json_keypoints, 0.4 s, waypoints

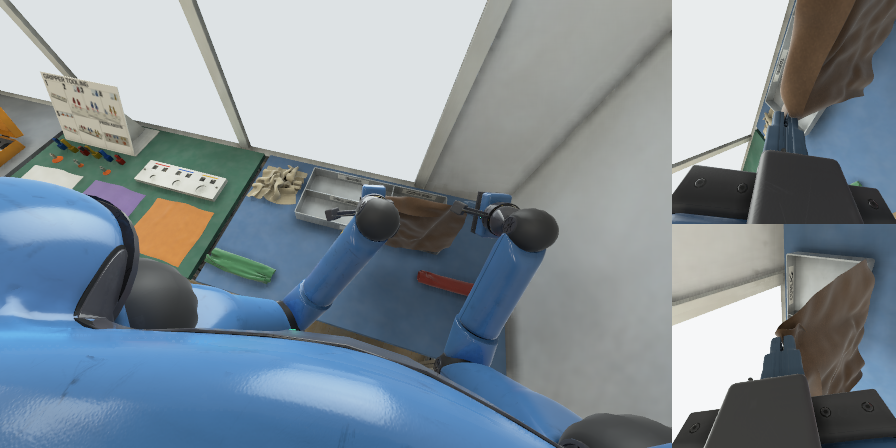R 555 -204 356, 69 16 -71, -69 -15 -71, 2. L 498 50 358, 69 16 -71, -69 -15 -71, 3. Base. Camera 99 15 896, 49 15 -86, 29 -96 0
{"right": {"points": [471.9, -223.2, 440.4, 562.1, -202.3, 363.3, 547.0, -205.6, 347.8]}, "left": {"points": [415.3, 31.0, 442.4, 490.2, 48.5, 349.5, 505.8, 51.9, 365.5]}, "base": [0.0, 0.0, 0.000]}

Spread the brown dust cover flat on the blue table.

{"right": {"points": [468.5, -219.5, 442.5, 558.5, -198.9, 365.2, 544.4, -202.1, 350.7]}, "left": {"points": [411.9, 34.7, 443.5, 487.5, 51.9, 351.2, 502.2, 55.2, 366.4]}, "base": [-0.5, 1.0, 0.000]}
